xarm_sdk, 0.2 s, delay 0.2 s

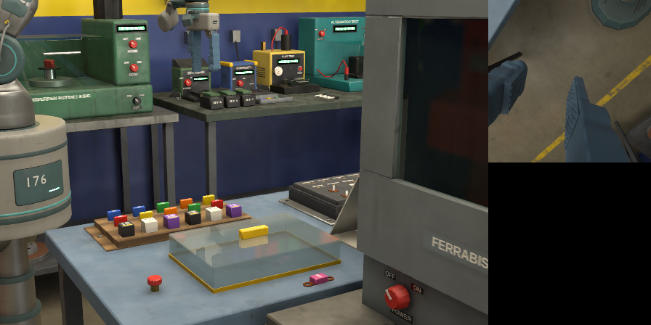R 322 428 319, -1 0 -100, -100 0 1, 46. Base. Camera 1504 -999 499, -57 79 -24, 81 58 0
arm.set_servo_cartesian([322.4, 428.3, 319.5, 179.7, -0.2, -90.0])
arm.set_gripper_position(437)
base.move(0.0, 0.0, 0.0)

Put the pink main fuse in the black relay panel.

arm.set_servo_cartesian([322.9, 428.1, 319.5, 179.6, -0.2, -90.0])
base.move(65.7, 104.8, -6.9)
